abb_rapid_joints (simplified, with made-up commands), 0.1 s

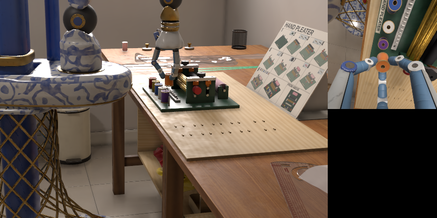R joints 1 9 -11 137 4 34 -13, 357 -53 924, 0 1 -100, 100 -3 0, 23, tips 0 -20 147, 19 11 146, -15 9 146. Torso joints 536. Base. Camera 312 -1819 1338, 2 96 -29, 100 -1 2
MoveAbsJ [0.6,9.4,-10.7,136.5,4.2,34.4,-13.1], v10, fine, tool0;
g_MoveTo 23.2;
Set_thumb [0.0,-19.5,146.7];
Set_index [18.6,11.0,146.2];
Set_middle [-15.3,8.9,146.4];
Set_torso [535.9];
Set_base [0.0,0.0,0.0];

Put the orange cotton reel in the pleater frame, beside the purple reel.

MoveAbsJ [3.2,13.2,-11.2,136.7,5.3,30.2,-17.1], v200, fine, tool0;
g_MoveTo 8.8;
Set_thumb [0.0,-8.3,141.8];
Set_index [6.5,3.5,140.5];
Set_middle [-3.1,-0.7,139.4];
